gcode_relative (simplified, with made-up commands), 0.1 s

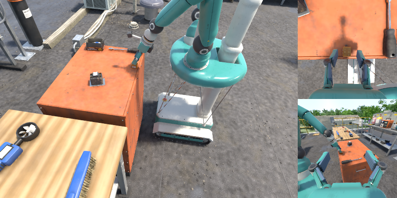R 405 -121 1173, 27 96 -7, 96 -27 2, 96. L 423 275 913, 45 -2 -89, -4 -100 0, 54. Camera 254 1102 1496, 6 -67 -74, -99 -14 5

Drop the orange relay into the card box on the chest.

G4 P0
